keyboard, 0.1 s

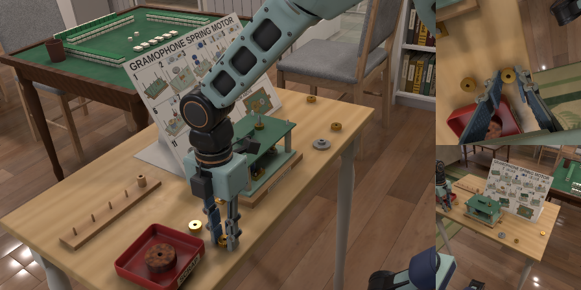R -44 588 617, 1 100 1, 79 0 -61, 25. Camera 611, -5 53 85, 100 10 0

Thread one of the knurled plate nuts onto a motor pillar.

> r3 q2 x9
